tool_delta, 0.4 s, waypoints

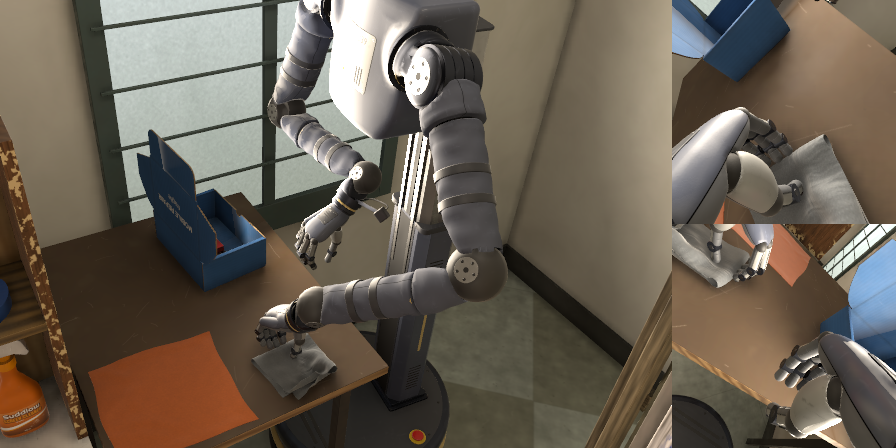R 32 1027 1191, -4 100 2, -85 -2 -52, 26, tips 15 26 125, 21 67 126, 4 67 125, -12 68 122, -27 70 109. L -30 1071 965, -1 100 -5, 61 -3 -79, 30, tips 16 -24 124, 21 -69 125, 4 -69 125, -12 -70 122, -28 -72 109. Base. Camera 1086, 4 61 79, 100 -7 0

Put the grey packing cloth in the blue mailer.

R500500500501500500499t500499500i500500500m500501500l500501500 L500502503500500500492t499499500i500507500m500509500r500511500l501509500 B500500500
